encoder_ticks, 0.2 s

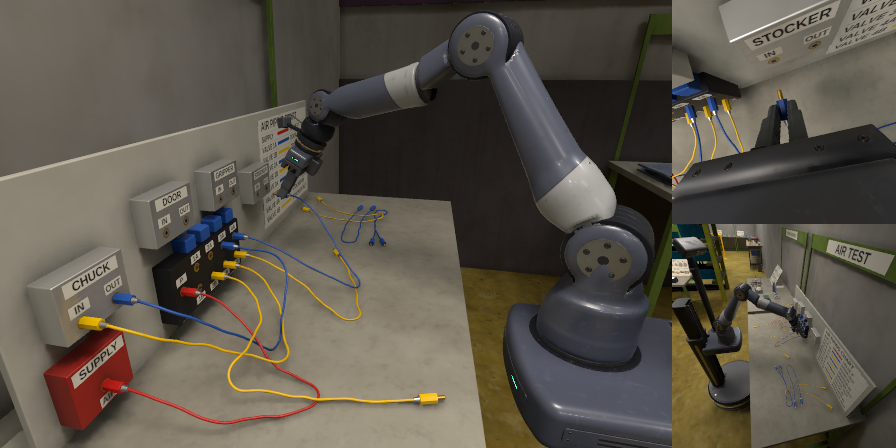R joints 24 43 62 14 48 -28, 668 -225 183, 50 -3 -87, -4 -100 1, 13. Torso joints 505. Base. Camera 343 639 458, 21 -91 -37, -97 -22 0
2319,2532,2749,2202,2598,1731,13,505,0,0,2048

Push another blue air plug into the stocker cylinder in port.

2312,2563,2705,2215,2623,1704,0,505,0,0,2048
